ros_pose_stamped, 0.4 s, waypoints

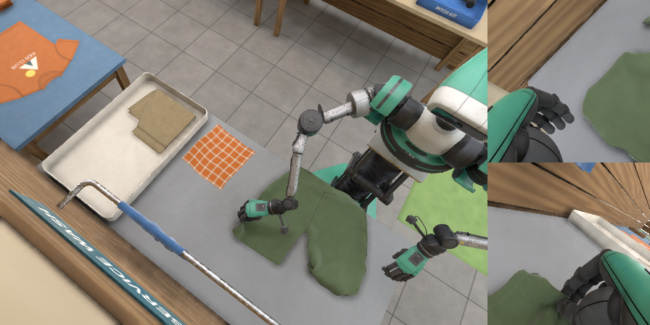R 697 -332 52, 36 -19 -91, 55 -74 37, 0, tips 18 44 122, 20 58 126, 5 55 125, -13 50 122, -27 51 110. L 471 192 164, 6 0 -100, -100 8 -6, 51, tips 15 -14 125, 21 -80 125, 4 -80 126, -13 -81 122, -28 -83 109. Base. Camera 938 -213 1234, -34 -23 -91, -67 74 6
right_pose: {position: {x: 0.6967, y: -0.3322, z: 0.0517}, orientation: {x: 0.923, y: 0.323, z: 0.141, w: 0.153}}
right_gripper: {position: 0.0000}
right_thumb: {thumb_x: 0.0178, thumb_y: 0.0444, thumb_z: 0.1219}
right_index: {index_x: 0.0196, index_y: 0.0585, index_z: 0.1262}
right_middle: {middle_x: 0.0047, middle_y: 0.0553, middle_z: 0.1253}
right_ring: {ring_x: -0.0128, ring_y: 0.0495, ring_z: 0.1217}
right_little: {little_x: -0.0272, little_y: 0.0514, little_z: 0.1096}
left_pose: {position: {x: 0.4705, y: 0.1918, z: 0.1641}, orientation: {x: -0.678, y: 0.734, z: -0.020, w: 0.020}}
left_gripper: {position: 0.0514}
left_thumb: {thumb_x: 0.0148, thumb_y: -0.0136, thumb_z: 0.1246}
left_index: {index_x: 0.0213, index_y: -0.0802, index_z: 0.1254}
left_middle: {middle_x: 0.0040, middle_y: -0.0798, middle_z: 0.1257}
left_ring: {ring_x: -0.0127, ring_y: -0.0811, ring_z: 0.1219}
left_little: {little_x: -0.0278, little_y: -0.0828, little_z: 0.1094}
base: {forward: 0.0000, left: 0.0000, turn_left: 0.000}

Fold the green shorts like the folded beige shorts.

right_pose: {position: {x: 0.6941, y: -0.3317, z: 0.0304}, orientation: {x: 0.923, y: 0.323, z: 0.141, w: 0.153}}
right_thumb: {thumb_x: 0.0202, thumb_y: 0.0747, thumb_z: 0.1041}
right_index: {index_x: 0.0197, index_y: 0.0335, index_z: 0.1150}
right_middle: {middle_x: 0.0050, middle_y: 0.0436, middle_z: 0.1194}
right_ring: {ring_x: -0.0128, ring_y: 0.0494, ring_z: 0.1217}
right_little: {little_x: -0.0271, little_y: 0.0514, little_z: 0.1096}
left_pose: {position: {x: 0.4703, y: 0.1917, z: 0.1638}, orientation: {x: -0.678, y: 0.734, z: -0.020, w: 0.020}}
left_gripper: {position: 0.0520}
left_thumb: {thumb_x: 0.0149, thumb_y: -0.0132, thumb_z: 0.1246}
left_index: {index_x: 0.0213, index_y: -0.0799, index_z: 0.1254}
left_middle: {middle_x: 0.0041, middle_y: -0.0791, middle_z: 0.1257}
left_ring: {ring_x: -0.0127, ring_y: -0.0807, ring_z: 0.1219}
left_little: {little_x: -0.0277, little_y: -0.0829, little_z: 0.1094}
base: {forward: 0.0001, left: 0.0000, turn_left: 0.000}
